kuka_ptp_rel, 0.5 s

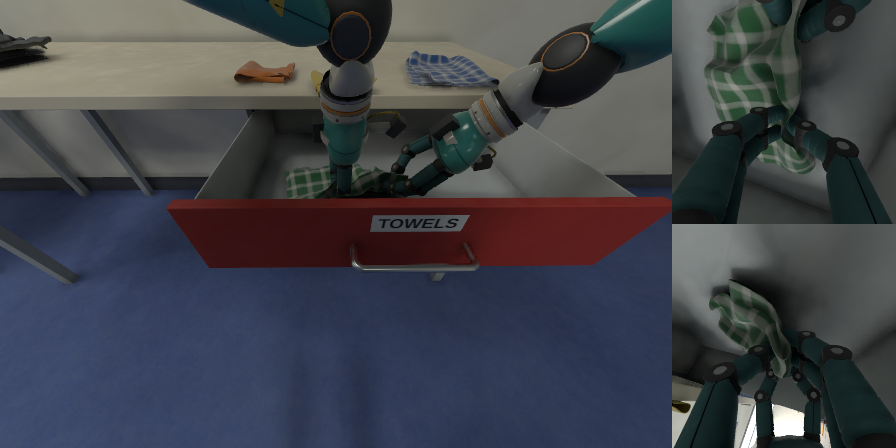R joints 104 59 -121 99 -49 3 14, 517 -106 710, 24 59 -77, -95 0 -30, 0, tips 0 -12 147, 12 4 148, -12 6 148. L joints 97 29 -91 89 -121 70 -86, 518 -10 707, 30 1 -95, -95 -6 -30, 0, tips 0 9 147, 12 -6 147, -12 -6 148. Torso joints 414. Base. Head 0 46. Camera 181 0 945, 70 0 -72, 0 -100 0

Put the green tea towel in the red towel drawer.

R: PTP_REL {A1 -1.69, A2 -1.11, A3 -1.34, A4 0.48, A5 -0.23, A6 -2.68, A7 -0.37}
R: GRIP(0.0)
L: PTP_REL {A1 -2.15, A2 -1.05, A3 -1.35, A4 0.11, A5 -2.19, A6 -0.86, A7 1.99}
